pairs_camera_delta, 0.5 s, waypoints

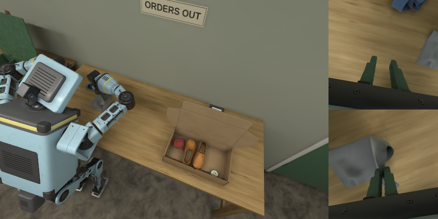R -467 -89 1245, 7 65 75, 89 30 -34, 7. L -740 -191 1261, -6 61 79, 93 31 -17, 28. Base. Camera 1071, 6 -60 -79

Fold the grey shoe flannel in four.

R: position x=-10 y=-3 z=+5 rotation rx=-0.5 ry=+0.4 rz=-1.0 grip=-1 | L: position x=-3 y=-1 z=+1 rotation rx=-0.1 ry=+0.0 rz=+0.0 | base forward=+0 left=+0 turn_left=+0.0
